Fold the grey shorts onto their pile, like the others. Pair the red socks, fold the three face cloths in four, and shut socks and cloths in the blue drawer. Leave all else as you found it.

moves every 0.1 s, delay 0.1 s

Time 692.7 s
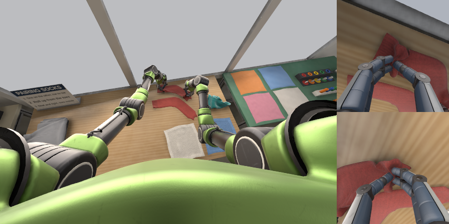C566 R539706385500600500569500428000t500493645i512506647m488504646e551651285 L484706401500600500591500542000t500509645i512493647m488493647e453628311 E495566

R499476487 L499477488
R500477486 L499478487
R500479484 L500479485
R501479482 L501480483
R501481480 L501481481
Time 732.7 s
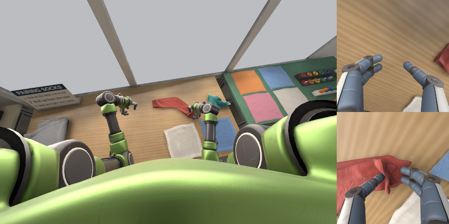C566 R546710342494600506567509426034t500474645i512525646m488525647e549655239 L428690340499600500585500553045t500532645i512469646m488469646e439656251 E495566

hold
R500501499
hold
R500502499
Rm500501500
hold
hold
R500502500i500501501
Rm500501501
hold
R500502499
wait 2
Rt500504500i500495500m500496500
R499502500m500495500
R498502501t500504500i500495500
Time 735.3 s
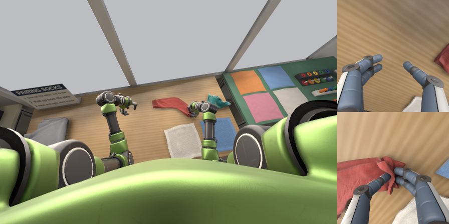C566 R544711344494600507567509426007t500488646i512511647m488512646e550655242 L428690340499600500585501553045t500532645i512469646m488469646e439656252 E495566

Rt500506500i500494500m500495500
Rt500501500i500494500m500494500
R500502499t500500499i500493499
Ri500497499m500492499
Rm500492499
Rm500492499
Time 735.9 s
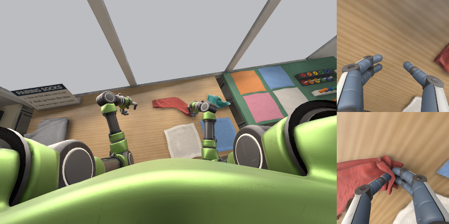C566 R544711345494600507567509426003t500488646i512507648m488508648e550655242 L428690340499600500585501553045t500532645i512469646m488469646e439656252 E495566

Rt500506498i500494498m500495498
Rt500511495i500490496m500492496
Rt500516493i500487494m500489494
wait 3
R499496500494500495500
R498492502489500490500
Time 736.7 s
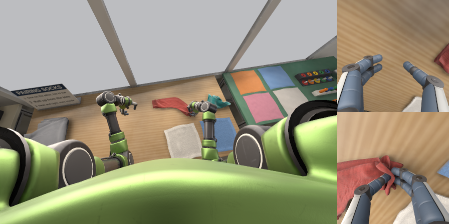C566 R544711344494600507567509426000t500488646i512505647m488506647e550655242 L428690340499600500585501553045t500532645i512469646m488469646e439656251 E495566

R497488503485500486500
R496487504484500485500
R496489504484500485500
R495491505485500486500
R495494505485500486500
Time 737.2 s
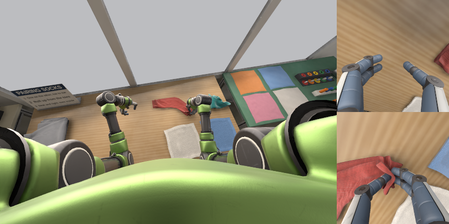C566 R543707345513598486567481428000t500489646i512505647m488506647e551656256 L428690340499600500585501553045t500532645i512469646m488469646e439656251 E495566

R495495505486500487500
R495496505486500487500
R495496505486500487500
R494496505486500487500
R494496505486500487500
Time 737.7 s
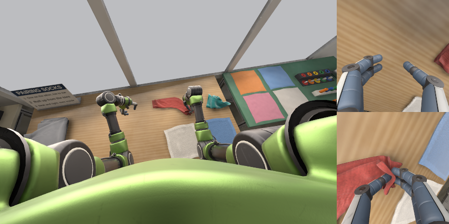C566 R541705347529591469561458433000t500489646i512505647m488506647e549655267 L428690340499600500585501553045t500532645i512469646m488469646e439656251 E495566

R494498506486500487500
R494500506486500487500
R493502507485500487500
R493503507485500487500
R492503508486500487500
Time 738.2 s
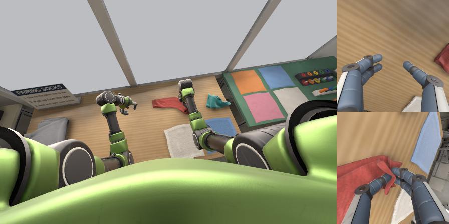C566 R539705349545574450550433446000t500490645i512506647m488506647e543651285 L428690340499600500585501553045t500532645i512469646m488469646e439656251 E495566

R493503507486500487500
R493503507488500488500
R494504506489500490500
R493505507491500491500
R494505506492500492500
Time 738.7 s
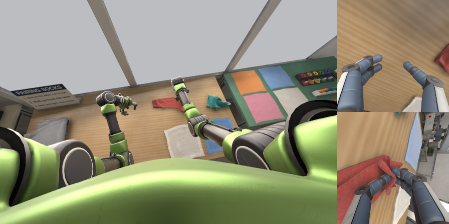C566 R537706352556555438537416460000t500490645i512506647m488506647e537643300 L428690340499600500585501553045t500532645i512469646m488469646e440656251 E495566

R496503504
hold
R499500500
R500500499500500500500
hold
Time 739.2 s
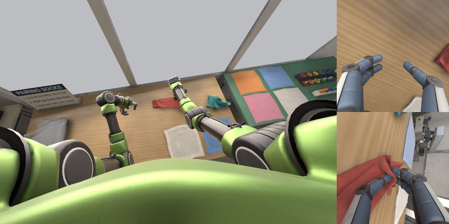C566 R535707354559547435532412465000t500490645i512506647m488506647e534639305 L428690339499600500585501553045t500532645i512469646m488469646e440656251 E495566

hold
hold
R500499499501500501500t500511495i500491495m500491495
R500498499502499502500t500501498i500501498m500501498
R501497499502499502500t500489500i500513499m500512499
R501497499503499503500t500485501i500516500m500516500
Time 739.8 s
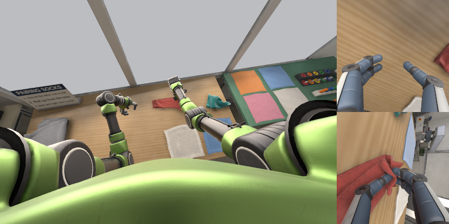C566 R535707354559548435532412464000t500491645i512507647m488507647e534640305 L428690339499600500585501553045t500532645i512469646m488469646e440656251 E495566

R501497499503500503500t500485501i500515500m500515500
R500496499503500503500t500489501i500508500m500508500
R497494502505500504500t500492500
R494492506506500506500
R491490509508500508500t500497500
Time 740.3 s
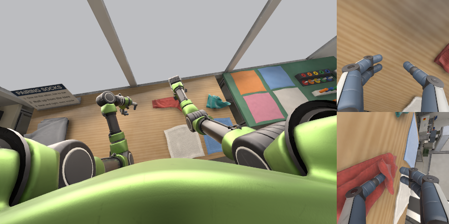C566 R535705354557554439537416460034t500473645i512523646m488523647e536643301 L428690340499600500585501553045t500532645i512469646m488469646e439656251 E495566

R491489510509500509500t500500501
R495489506511500510500t500504500
R499490501513500512500t500505500
R503491497515500514500
R504491495516500515500
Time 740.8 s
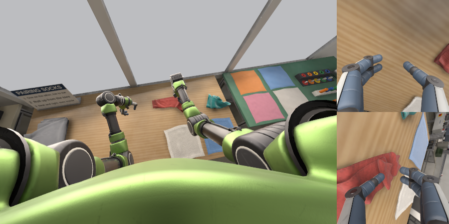C566 R532702357550568446547427450032t500474646i512523646m488523647e538646296 L428690339499600500585501553045t500532645i512469646m488469646e440656251 E495566

R504491494516500515500
R504491495516500514500
R504491495515500514500
R505492495515500514500
R505492495516500515500
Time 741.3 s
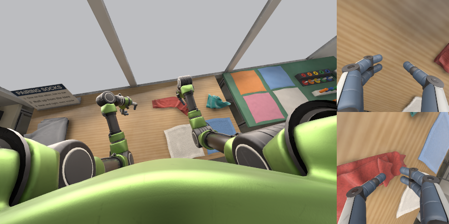C566 R533699356534587464559451436031t500476646i512523646m488523647e545652282 L428690340499600500585501553045t500532645i512469646m488469646e439656251 E495566

R505493494516500515500
R506495493517500515500
R508498491517500516500
R509501490518500516500
R509502489518500517500
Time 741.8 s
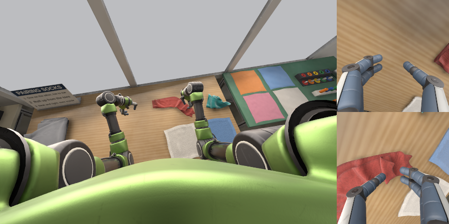C566 R535697354512599488567483428031t500476646i512523646m488523647e551656262 L428690340499600500585501553045t500532645i512469646m488469646e439656251 E495566

R509503489518500517500
R509503489518500517500
R509503489518500517500
R509503489518501517500
R509503489518501517500
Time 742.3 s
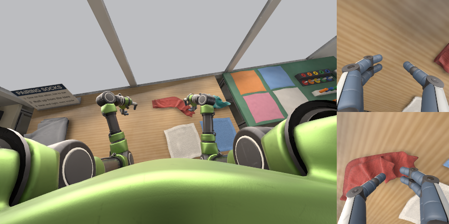C566 R537698352490599510568514428031t500476646i512523646m488523647e551656247 L428690340499600500585501553045t500532645i512469646m488469646e439656251 E495566

R509503490518501516500
R507502493513500511500
hold
R501500499503500502500
R500500499
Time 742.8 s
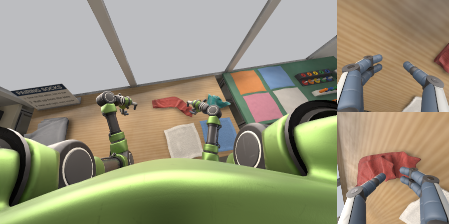C566 R540699349472591531562542434031t500476646i512523646m488523647e547654236 L428690340499600500585501553045t500532645i512469646m488469646e439656252 E495566

hold
hold
R496504500500499500500
R492509502500498500500
R488513504499496500500
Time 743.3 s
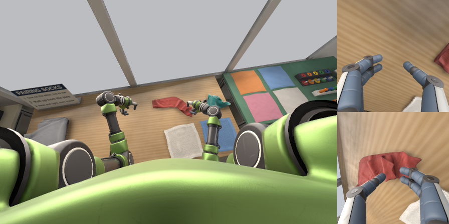C566 R539700349471591531562542434031t500476646i512523646m488523647e547654236 L428690340499600500585501553045t500532645i512469646m488469646e439656251 E495566

R487514505
R486510507500497500500
R486506509
R486503511
R486501513
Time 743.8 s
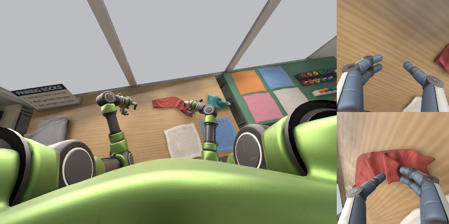C566 R534705352470591530564542436031t500476646i512523646m488523647e549655238 L428690340499600500585501553045t500532645i512469646m488469646e439656251 E495566

R487501513
R488500512
R489500510
R489499510
R489500509
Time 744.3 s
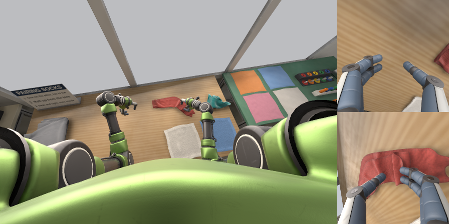C566 R529705357470591530564542436031t500476646i512523646m488523647e550656243 L428690340499600500585501553045t500532645i512469646m488469646e439656251 E495566

R489500510
R489500510
R489500511
R488500511
R489497511
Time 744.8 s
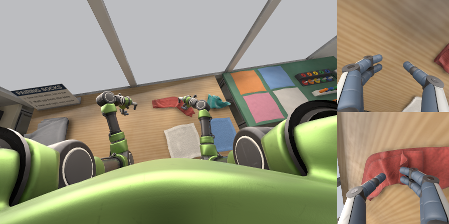C566 R524705362470591530565542436031t500476646i512523646m488523647e551656248 L428690340499600500585501553045t500532645i512469646m488469646e439656251 E495566

R490487509498500498500
R494477505496500496500
R503477496494500494500
R513485487493500493500
R521495479492500493500
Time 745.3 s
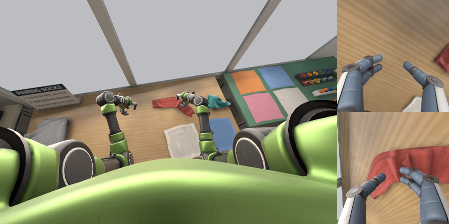C566 R522700364474593526566536435031t500476646i512523646m488523647e551656251 L428690340499600500585501553045t500532645i512469646m488469646e439656251 E495566

R525499475492500493500
R526500475492500492500
R525500474492500492500
R525501475492500492500
R523501476493500492500
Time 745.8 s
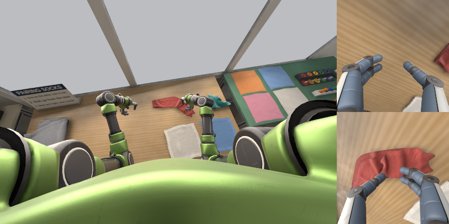C566 R533699353485598514570520431031t500476646i512523646m488523647e551656247 L428690340499600500585501553045t500532645i512469646m488469646e439656251 E495566

R517500483
R509500489497500497500
hold
hold
hold
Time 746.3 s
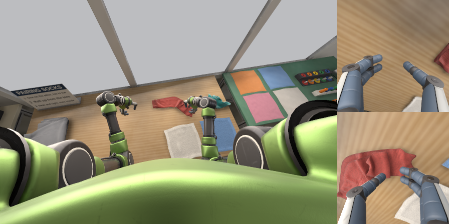C566 R537700348490599510570514430031t500476646i512523646m488523647e551656245 L428690340499600500585501553045t500532645i512469646m488469646e439656251 E495566

R505503497499500499500t500503500i500497500m500497500
R509507495498500498500t500504499i500498499m500497499
R513510493497500497500t500502500i500498500m500498500
R514510492497500496500t500504499i500497500m500497500
R514511492496500496500t500500501i500499501m500500501
R514512492496500496500t500499500
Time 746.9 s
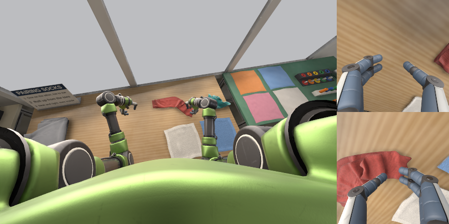C566 R541703347493600506571509430023t500480645i512520646m488520646e550656245 L428690340499600500585501553045t500532645i512469646m488469646e439656251 E495566

R510515494497500496500
R506517496498500497500t500499500
R502514498
hold
hold
